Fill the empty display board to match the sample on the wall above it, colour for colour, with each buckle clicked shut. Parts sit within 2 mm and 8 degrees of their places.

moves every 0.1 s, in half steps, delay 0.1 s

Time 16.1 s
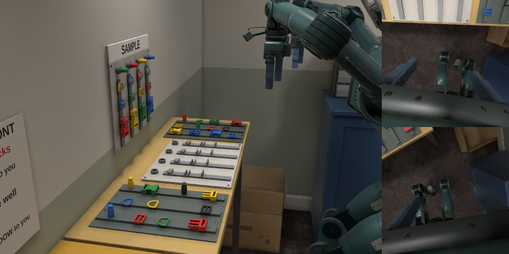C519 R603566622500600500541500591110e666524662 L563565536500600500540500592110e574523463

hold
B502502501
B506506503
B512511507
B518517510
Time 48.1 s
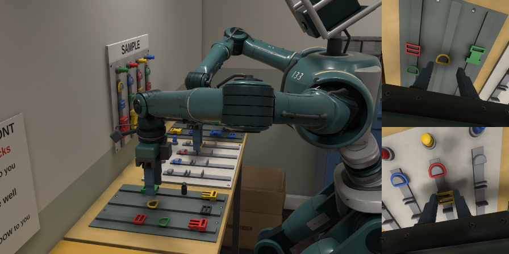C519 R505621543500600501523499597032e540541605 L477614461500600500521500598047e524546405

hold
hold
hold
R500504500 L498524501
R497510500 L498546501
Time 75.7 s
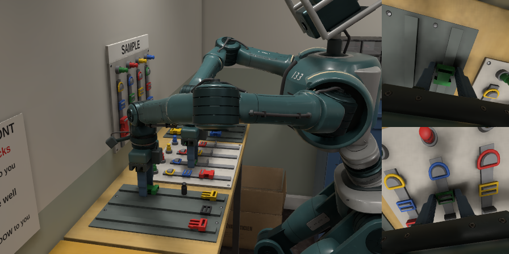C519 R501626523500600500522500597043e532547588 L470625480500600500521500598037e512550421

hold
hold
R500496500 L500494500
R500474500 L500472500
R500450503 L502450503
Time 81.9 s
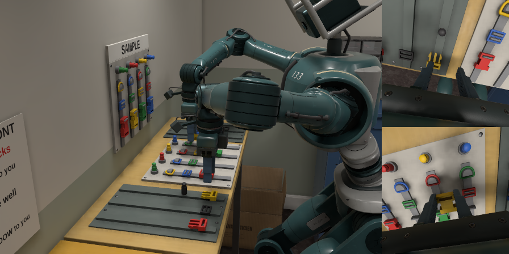C519 R501614548500600500522500598033e543542610 L511614474500600501520499598046e526544404

R533500415 L489500383
R533502415 L489500386
R531514422 L488502391497498500500
R527522432 L491502402
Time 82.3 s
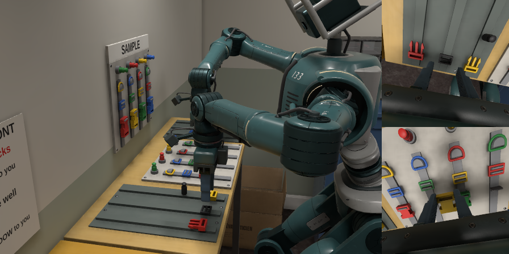C519 R508615530500600500523500597033e537540598 L509614450500600501520499598046e546556387

R518522451 L492502423
R512518469 L493502448
R506512485 L495502474
hold
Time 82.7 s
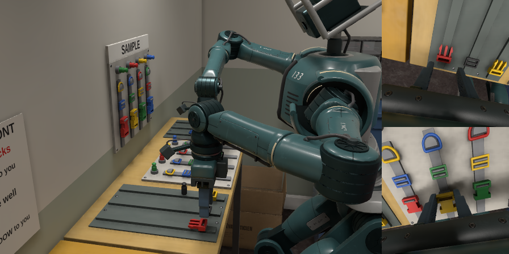C519 R512619521500600500523500597033e534542590 L508614436500600501519499598046e559565382

hold
hold
R500504500 L499524498
R499510498 L500544497
R499514498 L500548497
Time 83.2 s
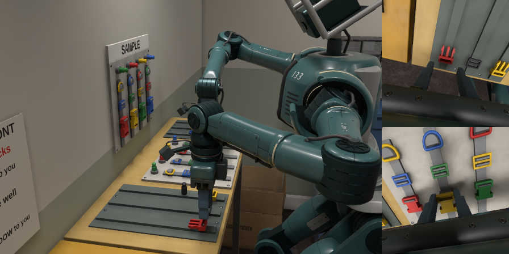C519 R512620521500600500523500597033e533543589 L508616436500600500519500598046e560565382

R500514500 L500536500
R500514500 L500524500
R500514500 L500514500
R500514500
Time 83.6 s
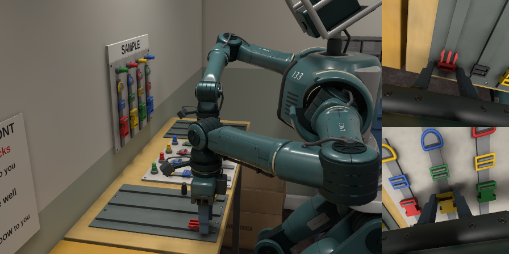C519 R512622521500600500523500597033e533544589 L508624436500600500519500598046e560566382

R500512500
hold
hold
R500502500500500500513 L500500500500500500476
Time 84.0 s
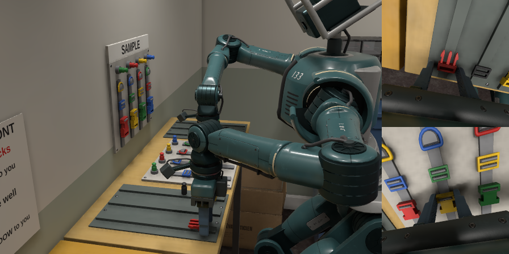C519 R512625521500600500523500597033e532545589 L508625436500600500519500598046e560566382

hold
hold
hold
R499496498 L500496500
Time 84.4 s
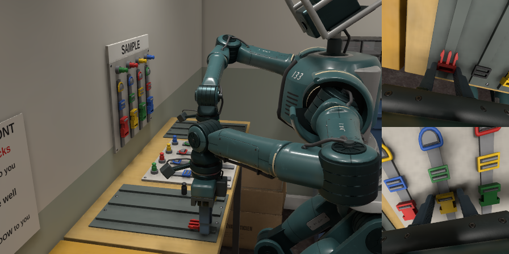C519 R512625521500600500523500597046e532545589 L508625436500600500519500598034e560566382

R499472498e505480496 L500474500
R501450504 L501450504
R504448525 L507448522
R507464552 L513460548
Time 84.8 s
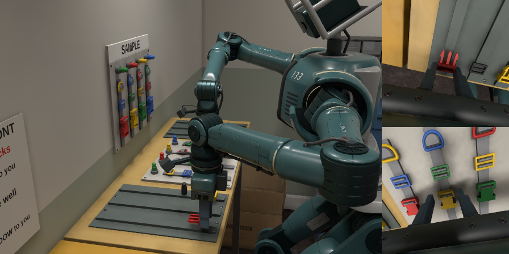C519 R512620521500600500523500597046e533542589 L508620436500600500519500598033e560566382

R507480582 L521476577
R511490604 L528488597500502500500
R512498616e554496595 L532498606e417448540
R512500616 L532500609e408440554
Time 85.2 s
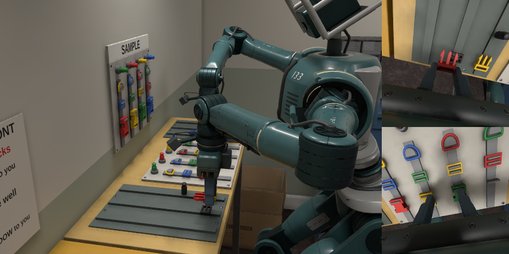C519 R514614536500600500523500597046e540540604 L512614450500600499519501598033e549559385

R512500616 L532500609
R512500616 L532500609502502499500
R512500616 L532502609
R513500613e581512567 L532504609e414458608
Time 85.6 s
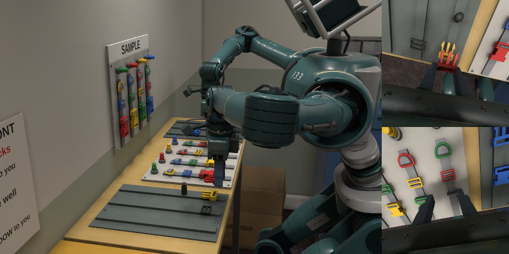C519 R516614560500600500523500597046e555541623 L519614472500600499520501598033e529548400

R512502609 L529520598e427472605
R509502596 L524534582e440492593
R507504575 L516538558e457508573
R505502549 L511530537503502500500e475508546
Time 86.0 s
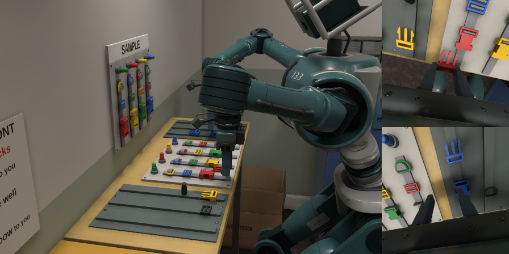C519 R519615583500600500523500597046e571544635 L525617492500600499521501598033e514542422

R502502523 L503518518
R502500509
hold
hold
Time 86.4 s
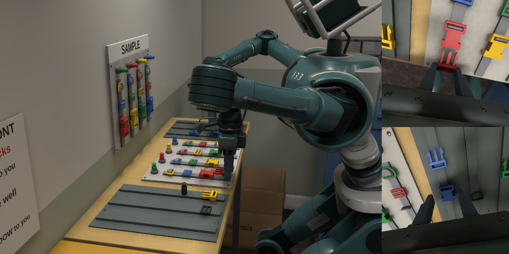C519 R520615590500600500523500597046e576546638 L526622497500600500522500598033e510543428

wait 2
L502508499
L502516499
L502514499
L497508500
